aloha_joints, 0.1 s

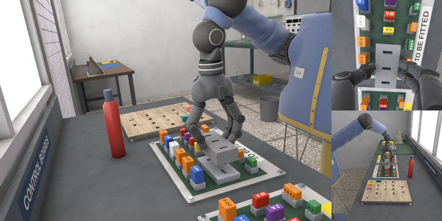R joints 124 -5 -108 89 -70 35 1, 676 256 1039, -1 0 -100, -100 -6 1, 53, tips 0 -38 176, 15 37 178, -15 37 178. Torso joints 577. Base. Camera 932 838 1330, -21 -93 -30, -96 25 -11
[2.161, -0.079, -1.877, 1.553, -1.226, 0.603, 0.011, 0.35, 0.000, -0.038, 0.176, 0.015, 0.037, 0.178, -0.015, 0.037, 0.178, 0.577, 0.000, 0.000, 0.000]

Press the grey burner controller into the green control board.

[2.138, -0.080, -1.883, 1.561, -1.207, 0.580, 0.025, 0.25, 0.000, -0.010, 0.167, 0.015, 0.014, 0.172, -0.015, 0.014, 0.172, 0.578, 0.000, 0.000, 0.000]
